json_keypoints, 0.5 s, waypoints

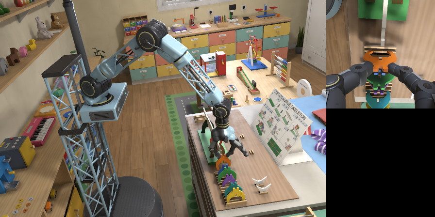R 736 -255 149, 0 0 -100, 99 15 0, 23, tips 0 -24 175, 30 109 168, 0 22 178, -30 109 168. Camera 612 -1371 1071, -12 87 -48, 99 7 -12
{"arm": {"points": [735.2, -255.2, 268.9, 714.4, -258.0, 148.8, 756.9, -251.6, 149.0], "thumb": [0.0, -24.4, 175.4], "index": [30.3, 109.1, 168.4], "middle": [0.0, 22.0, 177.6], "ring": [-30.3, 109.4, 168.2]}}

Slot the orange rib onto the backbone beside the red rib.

{"arm": {"points": [729.1, -207.2, 378.2, 715.2, -208.8, 258.1, 743.4, -204.5, 258.2], "thumb": [0.0, -10.9, 170.8], "index": [30.3, 95.4, 176.1], "middle": [0.0, 0.5, 169.7], "ring": [-30.3, 95.6, 175.8]}}
